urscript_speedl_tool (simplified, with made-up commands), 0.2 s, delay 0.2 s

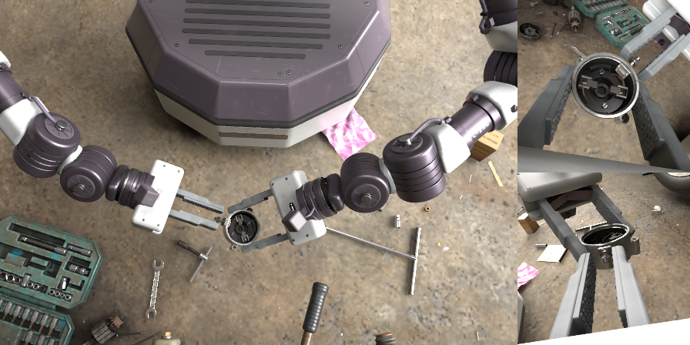R -61 735 150, 92 26 -28, -28 -4 -96, 19. L -32 750 137, -85 47 -23, -34 -15 93, 59. Camera 943, 0 95 30, 100 0 0

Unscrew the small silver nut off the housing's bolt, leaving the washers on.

right: speedl(in_tool([0.001, -0.001, 0.004, 0.03, 0.04, 1.60]), a=5)
right: rq_move(208)
left: speedl(in_tool([0.000, 0.000, 0.000, 0.00, 0.00, 0.00]), a=5)
left: rq_move(134)
